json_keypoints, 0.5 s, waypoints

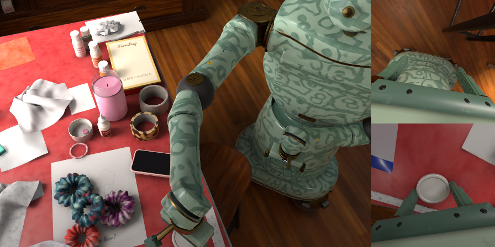R 736 -170 773, -3 0 -100, -23 -97 0, 73. L 284 -15 484, 0 0 -100, 0 -100 0, 110. Camera 970 -63 1578, -53 -26 -81, -45 90 1
{"right": {"points": [739.8, -170.0, 893.2, 746.5, -124.5, 773.1, 725.5, -214.6, 773.4]}, "left": {"points": [284.7, -14.7, 603.5, 284.4, -79.6, 483.5, 284.3, 50.4, 483.5]}}

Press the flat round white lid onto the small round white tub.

{"right": {"points": [740.0, -171.0, 923.2, 745.2, -131.4, 803.4, 726.8, -207.6, 803.1]}, "left": {"points": [284.8, -14.2, 602.6, 284.8, -79.1, 482.5, 284.8, 50.9, 482.6]}}
